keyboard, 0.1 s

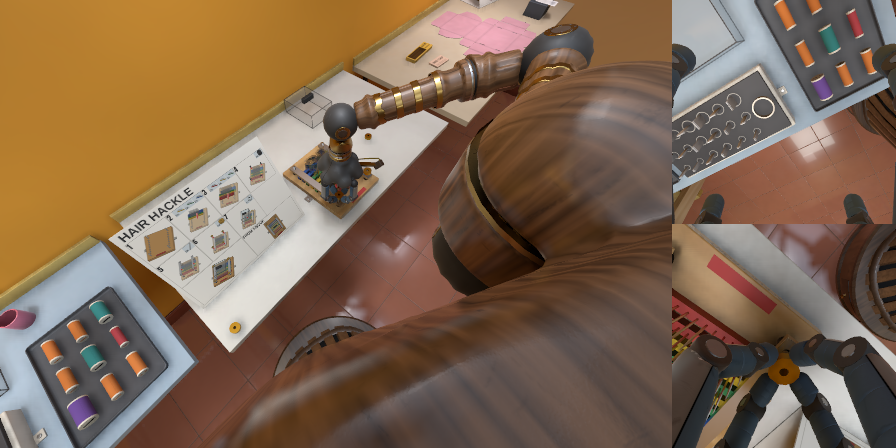R 12 683 488, 0 100 -1, -72 0 -69, 23, tips 0 -21 179, 21 0 179, 0 22 179, -22 0 178. L -726 431 -99, 0 100 0, 44 0 90, 195, tips 0 110 179, 110 0 179, 0 -110 179, -110 0 179. Base. Camera 767, 0 88 48, 100 0 0

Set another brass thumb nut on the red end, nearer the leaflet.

R> x15
